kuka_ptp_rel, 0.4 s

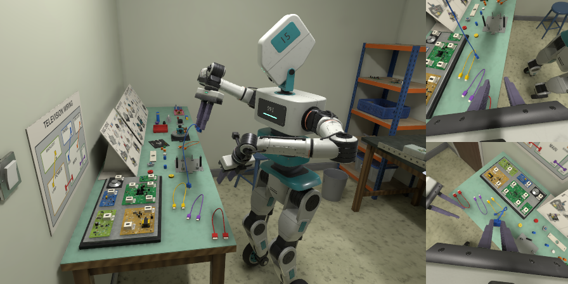R joints 114 28 -84 100 95 -90 55, 494 -61 1168, 38 13 -92, 32 -95 0, 20. L joints 95 54 -97 99 119 -63 -53, 475 137 995, 0 -57 -82, -100 0 0, 42. Torso joints 387. Base. Camera 1017 1001 1565, -45 -81 -37, -88 48 2

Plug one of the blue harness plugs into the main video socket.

R: PTP_REL {A1 -3.04, A2 5.94, A3 3.10, A4 -0.68, A5 4.41, A6 2.62, A7 -24.78}
R: GRIP(0.3)
L: PTP_REL {A1 -2.01, A2 -4.37, A3 -0.23, A4 -2.21, A5 -1.26, A6 2.73, A7 1.59}
